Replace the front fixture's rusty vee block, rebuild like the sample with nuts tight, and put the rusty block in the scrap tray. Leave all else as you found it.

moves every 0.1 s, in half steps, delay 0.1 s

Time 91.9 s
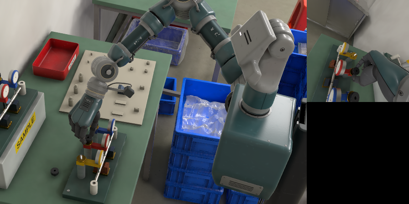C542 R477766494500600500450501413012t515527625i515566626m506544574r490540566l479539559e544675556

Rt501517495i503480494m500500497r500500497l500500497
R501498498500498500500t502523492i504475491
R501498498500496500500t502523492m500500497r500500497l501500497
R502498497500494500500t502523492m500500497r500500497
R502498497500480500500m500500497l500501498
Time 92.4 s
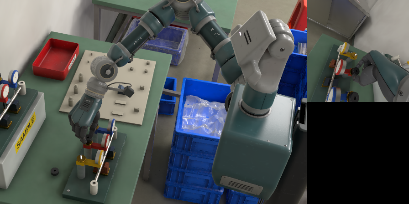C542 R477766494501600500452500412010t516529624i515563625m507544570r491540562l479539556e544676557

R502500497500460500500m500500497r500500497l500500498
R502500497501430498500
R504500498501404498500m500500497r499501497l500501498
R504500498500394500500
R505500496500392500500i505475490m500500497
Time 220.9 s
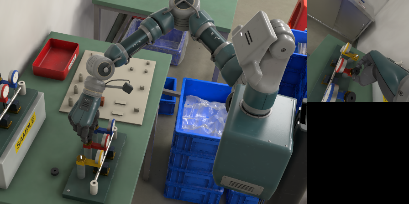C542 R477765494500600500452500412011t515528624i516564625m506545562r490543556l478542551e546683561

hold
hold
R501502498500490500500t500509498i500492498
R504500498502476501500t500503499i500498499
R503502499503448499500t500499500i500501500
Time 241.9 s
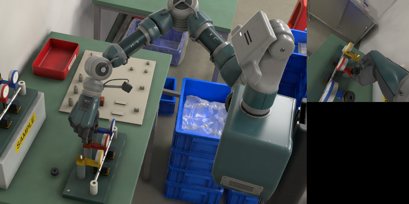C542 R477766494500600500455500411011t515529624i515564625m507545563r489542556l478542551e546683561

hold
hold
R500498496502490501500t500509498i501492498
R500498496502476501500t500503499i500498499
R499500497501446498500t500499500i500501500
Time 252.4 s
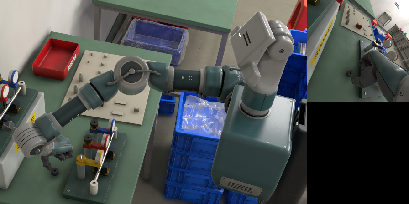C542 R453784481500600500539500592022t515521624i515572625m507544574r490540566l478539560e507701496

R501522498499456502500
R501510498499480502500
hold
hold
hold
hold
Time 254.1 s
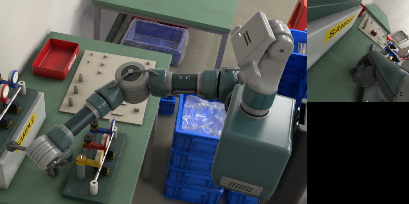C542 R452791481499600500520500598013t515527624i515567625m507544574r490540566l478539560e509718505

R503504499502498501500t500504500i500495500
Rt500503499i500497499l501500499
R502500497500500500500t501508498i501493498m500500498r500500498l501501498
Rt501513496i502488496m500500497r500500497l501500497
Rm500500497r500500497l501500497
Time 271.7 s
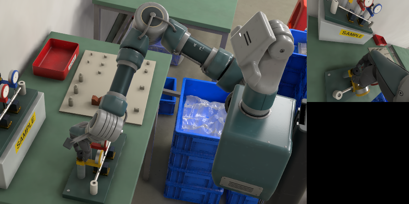C542 R474765477501600500425501566017t515525625i515569625m506544574r490540566l479539559e521677531

R502498497499394502500
R501498498500398500500
R499498497499430502500e535496542
R499500497499472502500
hold
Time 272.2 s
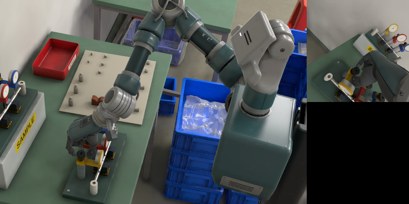C542 R474765477500600500400500490017t515525625i515569625m506544574r490540566l479539559e531676544

hold
R500498500t500503500i500498500
R500498500500502500500t500506500i500495500
R499500497500504500500i500495500
R499500497500506500500t500501500i500494500
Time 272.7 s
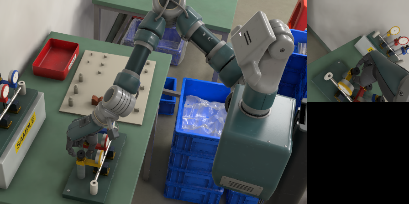C542 R474765477500600500400500491012t515527625i515566626m506544574r490540566l479539559e531676544

R499500497500508500500t501505499i501496499
R501500498500510500500t501510497i501492497m500500498r500500498l500500499
R502500497500516500500t502516495i502489496m500500497r500500497l500500497
R502500497500546500500m500500497l501500497
R499500497500584500500t502514496m500500497r500500497
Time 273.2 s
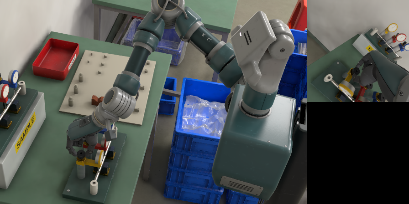C542 R474765477500600500400500504010t514529624i516564625m506544572r490540564l478540557e528677541

R499500497500602500500i501488497m500500497r500500497l501501498e449508427
R499498497502606501500m500500497l500500498
R501500498503608499500t503513497m500500497r500500497l500500498
R501500498501608498500
R503500499500608500500m500500497r500501497l500501498
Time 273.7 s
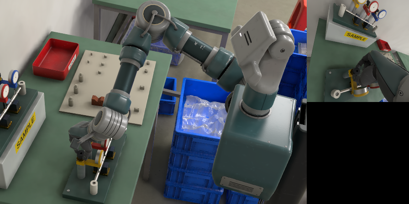C542 R473765477500600500445500584011t514529624i515564625m507544567r490540560l479540554e516681523

R503500499500608500500
R501500498501608498500t503514496m500500497l500501498
R501500498501606498500e485534467
R503500499500606500500m500501498r500501499l500501499
R503500499500606500500
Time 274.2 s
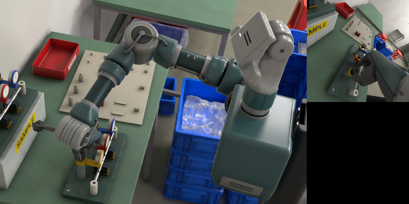C542 R474765477500600500541500591010t515529624i515564625m507544563r490541557l478541551e511691513

R503500499500606500500
R504500498500606500500r500502499
R504500498499606502500
R503500499499606502500
R501502498500606500500e518510551
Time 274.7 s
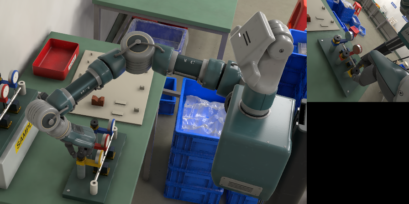C542 R474765477500600500599500514011t516529624i515564625m507545562r490543556l478542551e512699519

R501500498500608500500
R501500498500608500500
R501500498499606502500
R501500498499606502500
R501500498499606502500
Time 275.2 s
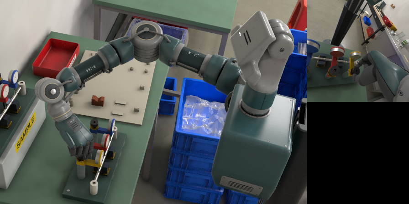C542 R474765477500600500565500424011t515529624i515565625m507545562r490543556l478542551e522698539

R501500498500606500500
R499500497502606501500e554456557
R499500497501600503500
R500498496499592502500t500513497
R500498496499572502500
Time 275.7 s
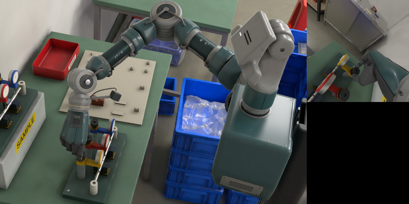C542 R474765477501600501474501403011t516529624i515565625m507545562r490543556l478542551e534685551

R500498496499538502500
hold
hold
R501500498500490500500t501511497i501491497
R501500498502476501500t501504499i501496499
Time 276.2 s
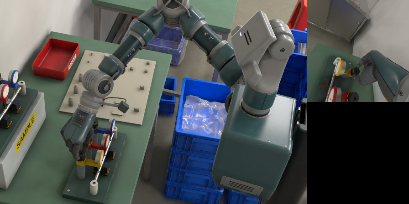C542 R474765477500600500452500412011t515528625i515564625m507545562r490543556l478542551e535679550

R501500498502446501500t500499500i500501500
R501500498503418499500t499498500i500501500
R501502498501402498500t498498500i500501500
R503502495500394500500t499497500i500501500
R505500496500392500500t500497500i500502500
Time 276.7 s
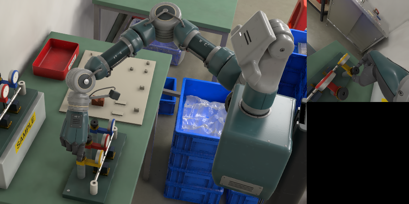C542 R473766477500600501516501401015t515526625i515567626m507545562r490543556l478542551e527697546

R505498499501392498500
R504498498501392498500m500499505r500498504l501498502e443508409
R504500498502392501500t500501500m500498507l500499503
R503498499502392501500t500501500m500499508r500498507l500498505
R503498499503392499500
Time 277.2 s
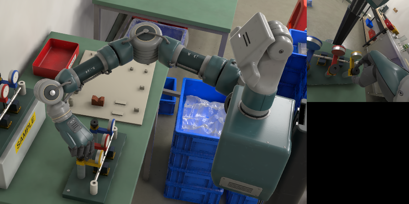C542 R474765477500600499592500461017t515524625i515569626m507543568r490541560l478540554e514700525

R503500499504392500500m499500504r500500504l500500502
R500500500503392502500r500500502l501500502
R500498500503392502500m500500502r500500502e489466456
R500498500502394501500l500500502e496448465
R501498498502394501500l500500502
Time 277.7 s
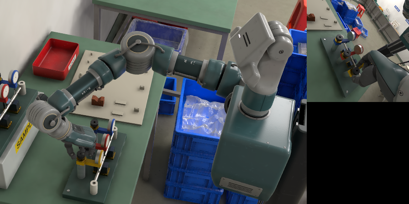C542 R474765477500600500582500557017t515524625i515569626m506543573r490540565l479539558e510692512

R501500498502392501500
R500500500500392500500
R500498500500394500500m500500501
R501498498500394500500
R503498499502394501500
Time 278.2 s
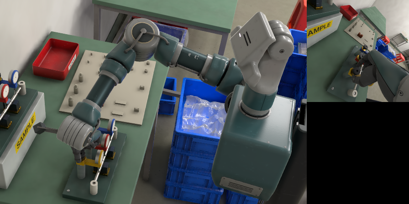C542 R473765477500600500496500600017t515524625i515569626m507543574r490540566l478539560e514683517

R501498498502394501500
R502500497500394500500
R502500497500394500500
R501498498499394502500
R501498498499394502500
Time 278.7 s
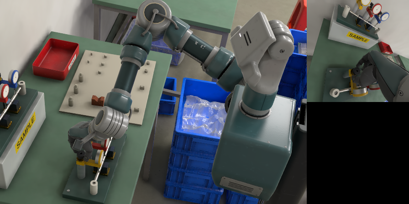C542 R473766477500600501413500550017t515524625i515569626m507543574r490540566l479539560e524677534

R501498498500396500500
R499498497500430500500
R499498497499472502500
hold
hold
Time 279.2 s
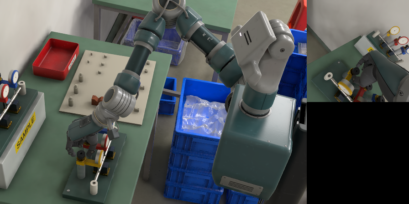C542 R474765477500600500401500490017t515524625i515569626m507543574r490540566l479539560e531676545

Rt500502500i500497500
R500500500500504500500t500506500i500494500
R501502498498506499500i500494500
R502502497498506499500t500501500i500493500
R501500498500506500500t501504499i501495499
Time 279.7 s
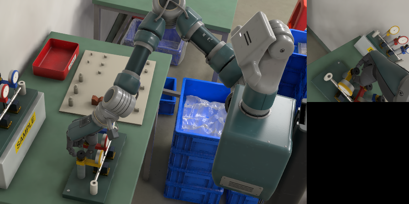C542 R474765477500600499400500493012t514527625i515565626m507543574r490540566l479539560e531677545

R501500498502510501500t501509497i501491497m500500498r500500498l500500498
R502500497500516500500t502515496i502487495m500500497r500500497e491494488
R502500497501546498500m500500497l501500497
R501500498501584498500i502487496m500500497r500500497
R501500498500602500500m500500497r500500497l501501498
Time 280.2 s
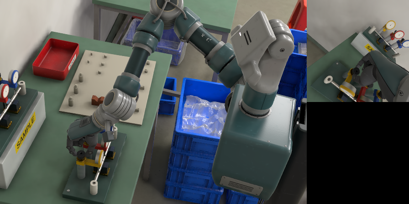C542 R473766477501600500402501520010t515528624i515564625m507543571r490540563l479539557e526677538

R501500498500606500500m500500497l500500498e451532435
R501500498501608498500m500500497r500500497l500500498e453548439
R501500498501608498500
R503500499501608498500m500500497r500501497l500501498e467524435
R504500498501608498500
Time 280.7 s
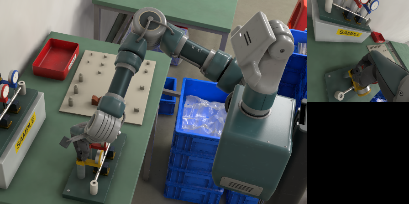C542 R473766477500600499463501593010t514528624i515564625m507543567r491540559l479540554e514685521

R502500497501606498500m500500497r499501498l500501498
R502502497500606500500e483528462
R504502498500606500500
R504500498501606498500m500501499r500502499l500501499e492518479
R501500498500606500500e496512491
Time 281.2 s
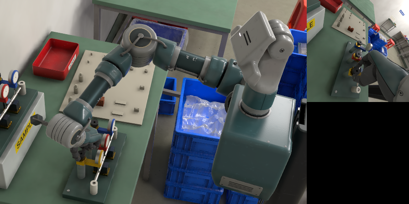C542 R474766477500600500559500581010t515528624i515564625m507544564r490541556l478541552e510692512

R502500497500606500500
R504502498500606500500
R501502498500606500500
R501500498500606500500
R501500498499606502500
